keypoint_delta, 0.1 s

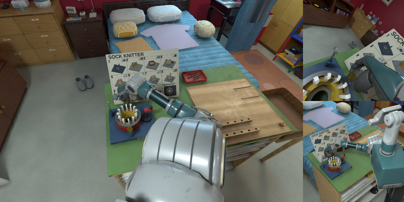R -146 644 539, -1 100 0, -66 -1 75, 21, tips 15 28 124, 25 63 125, 6 65 125, -11 43 56, -22 42 51. Base. Head -70 50. Camera 741, 0 77 64, 100 0 0

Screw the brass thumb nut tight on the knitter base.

R501500500513499511485499488t500498500i499501500m500502500r500500500l500500500 B500500500
